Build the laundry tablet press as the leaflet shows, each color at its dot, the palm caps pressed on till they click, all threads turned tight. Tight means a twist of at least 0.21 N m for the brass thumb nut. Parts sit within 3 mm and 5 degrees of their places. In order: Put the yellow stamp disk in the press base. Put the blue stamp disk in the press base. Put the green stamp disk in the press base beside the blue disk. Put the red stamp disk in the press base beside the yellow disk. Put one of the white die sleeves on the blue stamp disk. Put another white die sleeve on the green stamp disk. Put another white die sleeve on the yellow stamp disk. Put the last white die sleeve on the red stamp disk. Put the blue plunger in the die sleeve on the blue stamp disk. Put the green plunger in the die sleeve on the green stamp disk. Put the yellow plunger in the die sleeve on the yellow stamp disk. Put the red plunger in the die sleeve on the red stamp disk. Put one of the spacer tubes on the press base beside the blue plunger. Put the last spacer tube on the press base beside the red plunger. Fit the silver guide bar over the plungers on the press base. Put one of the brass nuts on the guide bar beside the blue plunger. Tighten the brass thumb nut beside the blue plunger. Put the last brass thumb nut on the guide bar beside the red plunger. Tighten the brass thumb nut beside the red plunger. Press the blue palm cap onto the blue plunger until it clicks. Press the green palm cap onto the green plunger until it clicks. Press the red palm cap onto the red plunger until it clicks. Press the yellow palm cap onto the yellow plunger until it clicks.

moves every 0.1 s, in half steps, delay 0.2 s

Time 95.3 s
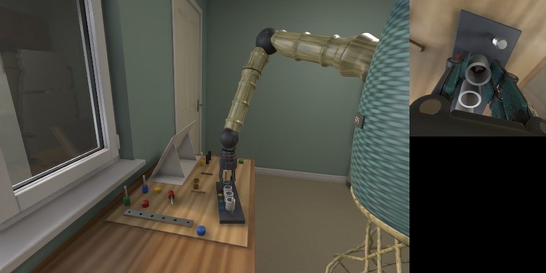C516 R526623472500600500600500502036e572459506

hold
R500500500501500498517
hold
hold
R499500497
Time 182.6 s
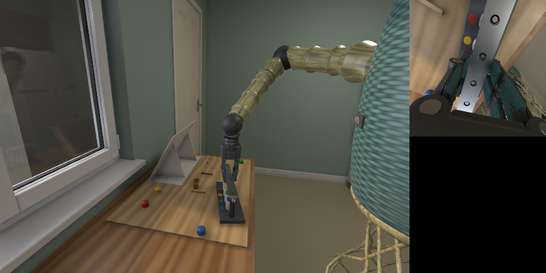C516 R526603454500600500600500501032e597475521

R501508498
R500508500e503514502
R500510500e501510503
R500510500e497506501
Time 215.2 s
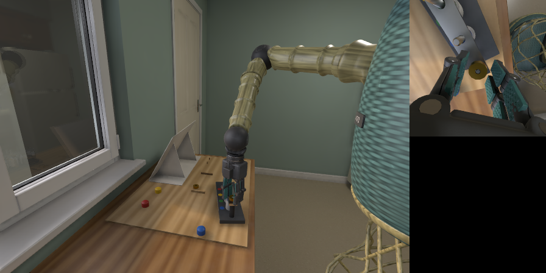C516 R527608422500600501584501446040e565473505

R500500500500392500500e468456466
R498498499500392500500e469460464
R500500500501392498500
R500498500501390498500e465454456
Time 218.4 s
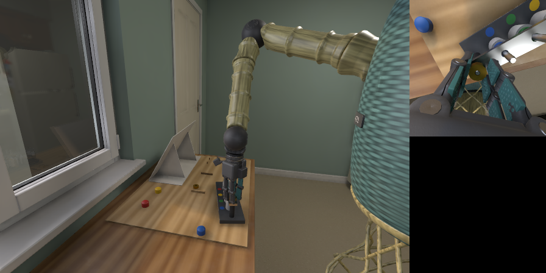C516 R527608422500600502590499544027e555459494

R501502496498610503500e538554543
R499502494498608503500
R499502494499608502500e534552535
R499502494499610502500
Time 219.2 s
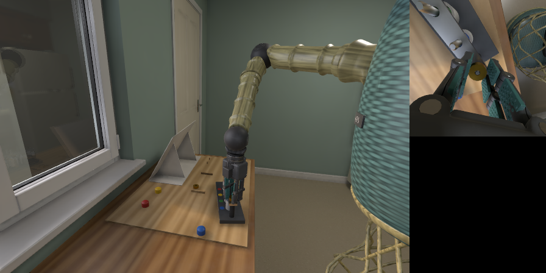C516 R527608422500600501548501412027e569478508

R495502497499610504500e528546519
R497502498501608503500
R497502498499608502500e526544515
R497502498499608502500
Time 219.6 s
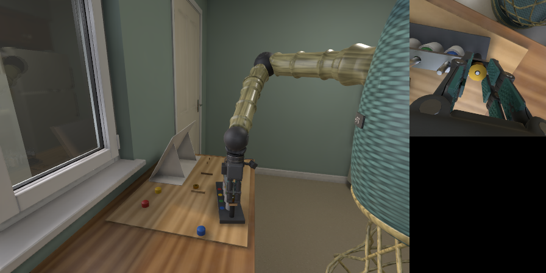C516 R527608422500600501469501405027e574487512

R496502499499608502500e525542513
R496502499499608502500
R497502501501602503500e523542509
R497502501501588503500
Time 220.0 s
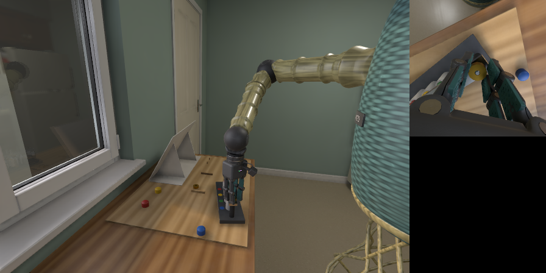C516 R527608422500600501410501456027e579495515

R497502501501564503500
R497502501499534502500
hold
hold
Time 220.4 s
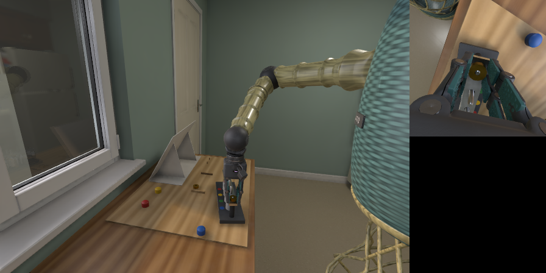C516 R527608422500600501401500512027e582500516

R500500500500500500500
hold
hold
hold
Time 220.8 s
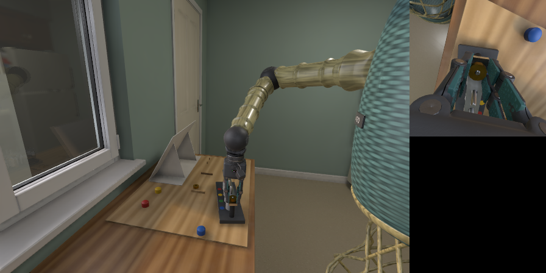C516 R527608422500600500401500514027e583500516

R500500500500494500513
R500500500502468501500
R498502499502440501500e485480494
R499502497500416500500
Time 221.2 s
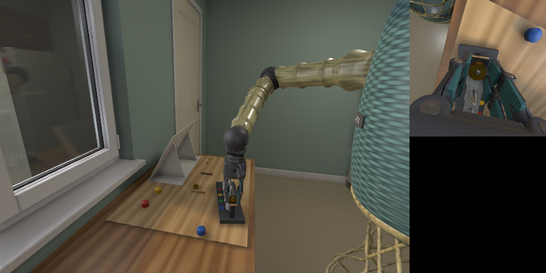C516 R527608422499600500400499505040e582499516

R499500497500400500500e483470493
R500498500501394498500
R500498500501392498500e476462489
R498498499500390500500
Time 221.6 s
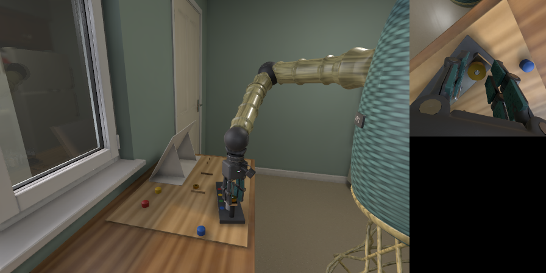C516 R527608422499600501427500431040e578492514

R499500497500392500500e477464487
R501500498501392498500
R500500500501392498500e474462482
R498498499500392500500
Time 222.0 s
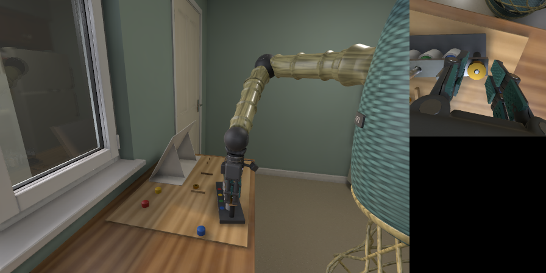C516 R527609422500600501490501401040e572484511

R500498500500392500500e476458481
R501498498500392500500
R501500498501390498500e471458475
R498500499501390498500
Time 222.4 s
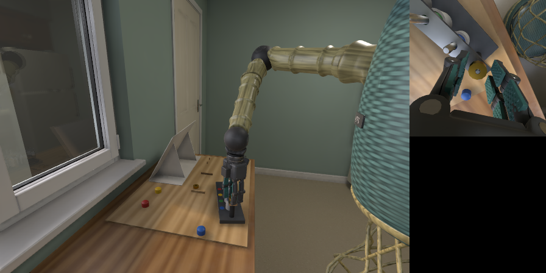C516 R527608422499600500565501424040e567475506

R500500500500392500500e470456470
R500498500500392500500e471456468
R501498498500392500500
R500498500501390498500e467454460
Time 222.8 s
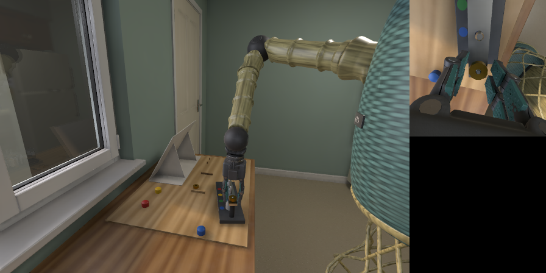C516 R527608422499600500600501495040e560465500

R498498499501390498500
R498500499500388500500e462452449
R500500500500386500500
R500498500500386500500e461450437
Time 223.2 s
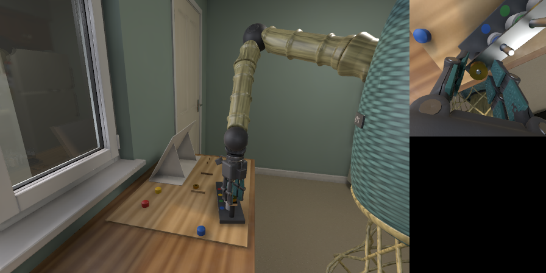C516 R526608422500600500571500571040e552455490

R501498498500386500500
R501500498500386500500e457450422
R500498500501386498500e453450409
R500500500503388499500
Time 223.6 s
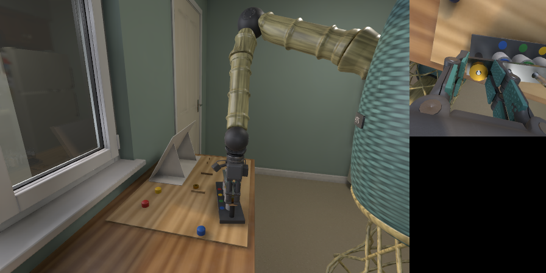C516 R527608422499600500493500600040e543444475

R498498499502386501500
R501500498500392500500
R500498500501410498500
R500500500501442498460
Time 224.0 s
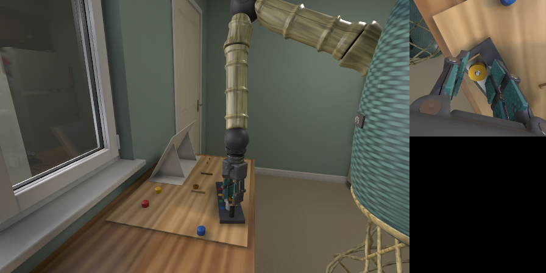C516 R527608422499600500421499562040e533435453

R500500500500496500500
R502500501500546500500e516512550
R501500503500580500500
R500500500500598500500
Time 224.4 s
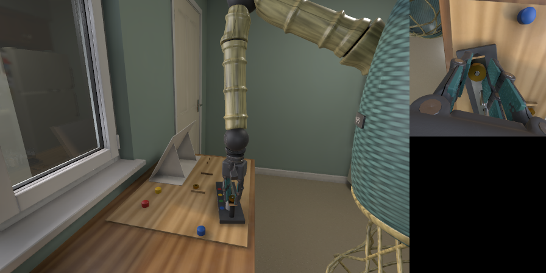C516 R527608422499600501416499554026e532434450

R499500497500606500500
R499500497499606502500e550550610
R499500497499604502500
R499500497499604502500e548554592
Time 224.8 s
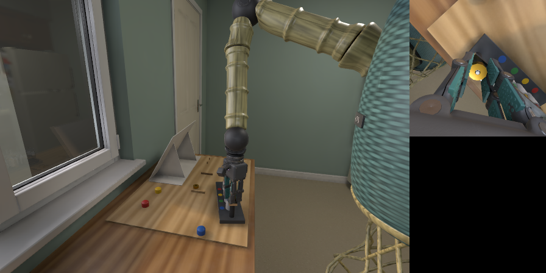C516 R527608422500600502475498597025e541441470

R499502497499606502500
R499502497499604502500e544554574
R499502497499604502500
R499502497498598503500e539546556
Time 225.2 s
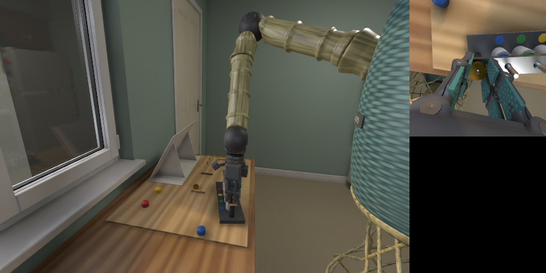C516 R527608422500600502558499582025e550452486

R499502497499578502500
R499502497499560502500e523532530
R499500497499552502500
R499500497499552502500
